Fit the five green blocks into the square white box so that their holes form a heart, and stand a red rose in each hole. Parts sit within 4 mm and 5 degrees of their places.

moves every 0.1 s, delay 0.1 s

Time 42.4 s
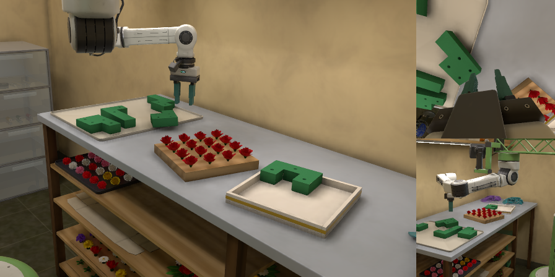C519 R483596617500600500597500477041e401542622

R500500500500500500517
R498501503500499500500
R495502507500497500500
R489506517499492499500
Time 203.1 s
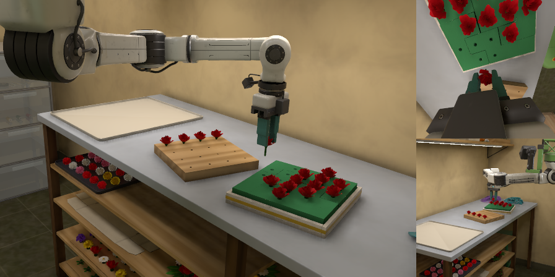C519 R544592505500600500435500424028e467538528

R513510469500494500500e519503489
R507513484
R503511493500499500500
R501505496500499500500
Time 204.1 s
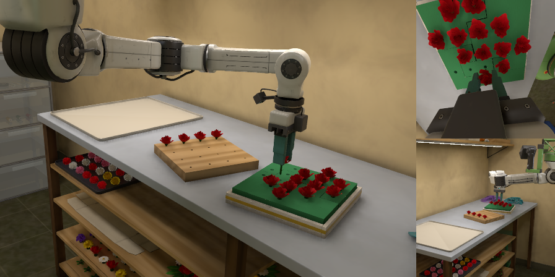C519 R549597493500600500442500419028e473540525

R500504500
R499509500
R499512499
R500512499
R500513500
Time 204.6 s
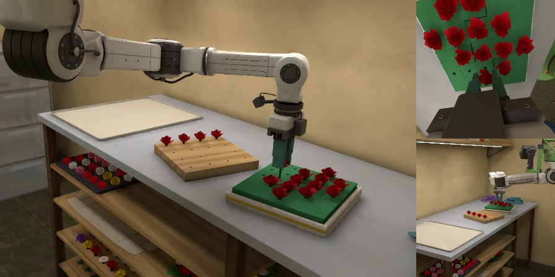C519 R549601493500600500442500419028e473543524

R500514500
R500512500
R500508500500500499510
R500504500
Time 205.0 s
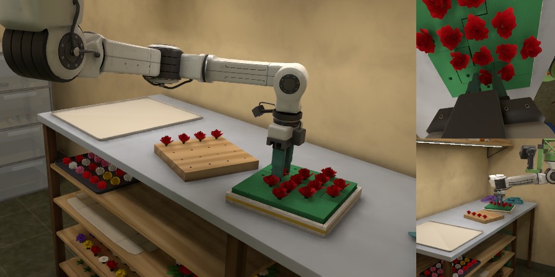C519 R549606493500600500442500419028e473546524

R500501500500500500500
hold
hold
hold
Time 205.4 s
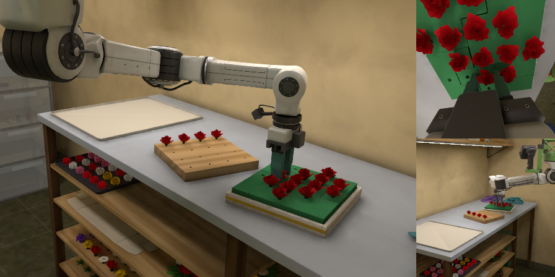C519 R549607493500600500442500419038e472546524

hold
hold
R499489500
R497479502500501500500e498488504
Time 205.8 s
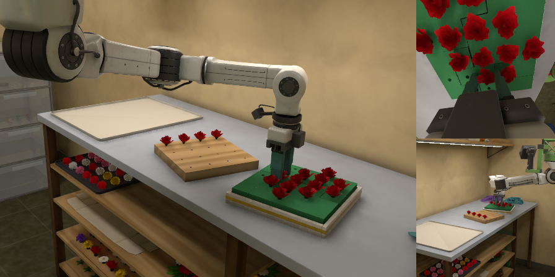C519 R549607493500600500442500419038e472546524

R485481513500503500500e484486512
R471489524500505500500
R462495532500506500500
R460498534500507500500
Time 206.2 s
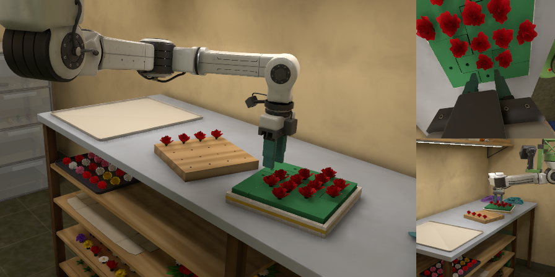C519 R540600500500600500437501422038e460542530

R459500535500508501500e453500516
R458500534500508501500e451497514
R458500535500507500500e451496511
R459500535500507500500e451497508
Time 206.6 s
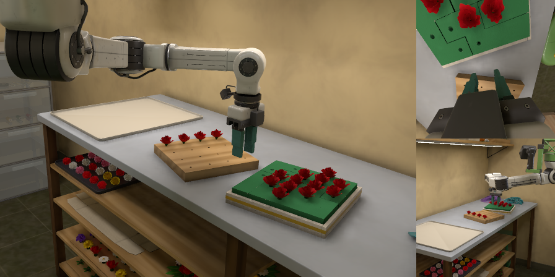C519 R522600515500600500429501430038e439541536

R459500535500508501500e452497505
R459499535500508501500e454498502
R459499535500507500500e456499499
R459500535500507500500e456498497
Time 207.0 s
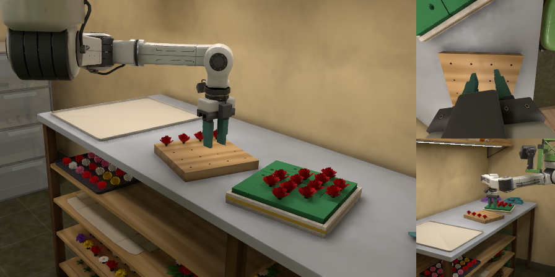C519 R504600530500600500421500438038e419541536

R458500535500507500500e458496495
R459500535500507500500e461495494
R459499535500508501500e464495493
R461500533500507501500e467503491
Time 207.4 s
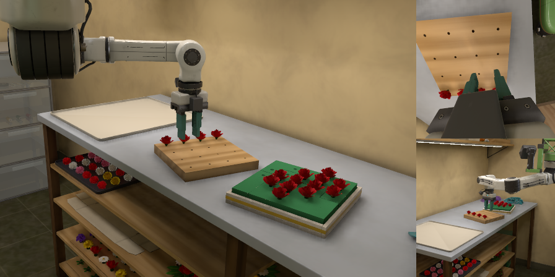C519 R485600544501600500415500447038e401539533

R470502525500505500500e477507492
R481505516500504500500
R489504509
R494502504
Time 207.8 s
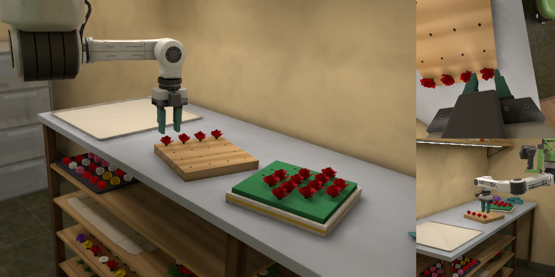C519 R474601554500600500411500454038e394541530

R498501501
hold
hold
hold
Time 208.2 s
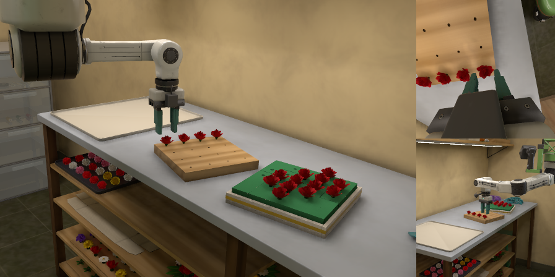C519 R472602554500600500411500454038e394541530

hold
R500508500
R500517500500500500497
R500519500
R500514500
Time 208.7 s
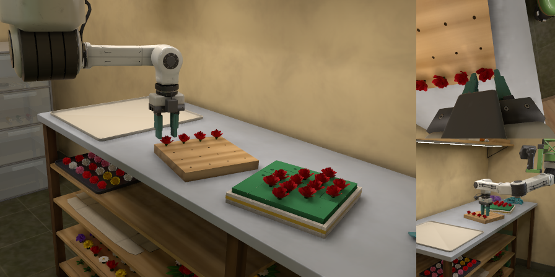C519 R472607554500600500411500454038e394544530

R500508500
R500502500500500500497
hold
R500499500500500500497
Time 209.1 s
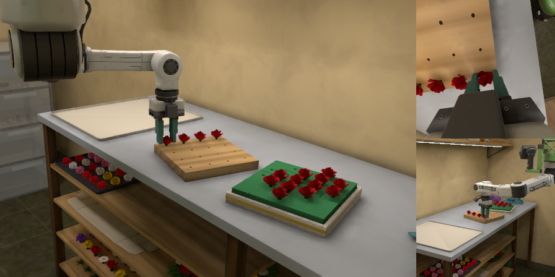C519 R472610555500600500411500454032e394546529

hold
R500500500500500500497
hold
hold
R500494499500500500496
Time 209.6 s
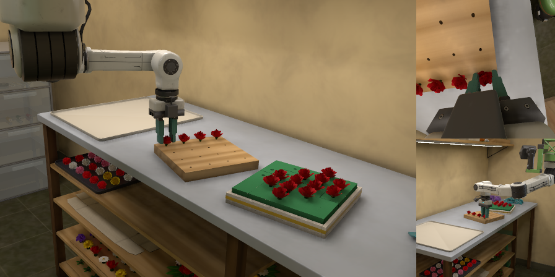C519 R473610555500600500411500454029e394546529

R500487499500500500509
R500480500
R501475499e500484503
R509469494500499500500e506483505
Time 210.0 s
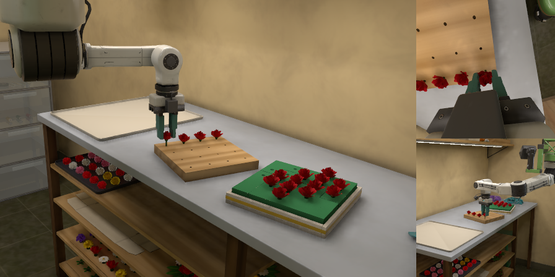C519 R473605554500600500411500454028e394544530

R518468488500497500500e513490506
R529477480500495500500
R538488475500494500500
R543496472500493500500
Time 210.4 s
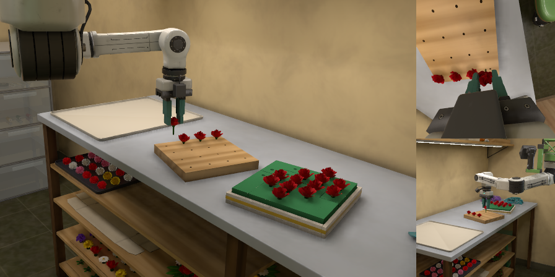C519 R480593550500600500413500450029e399539532

R543499471500493500500
R543499471500493500500e542498506
R544500471500493500500
R543500471500493500500
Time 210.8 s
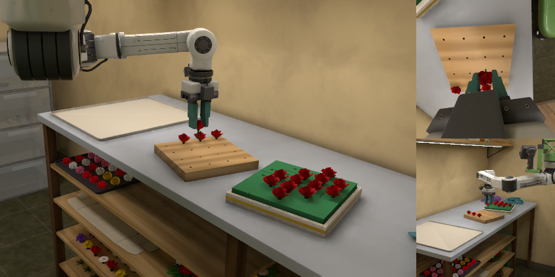C519 R501592537500600500420500440029e422539537

R543500471500493499500
R543499471500493499500e546499496
R543500471500493500500e546497494
R543500471500493500500e547498491
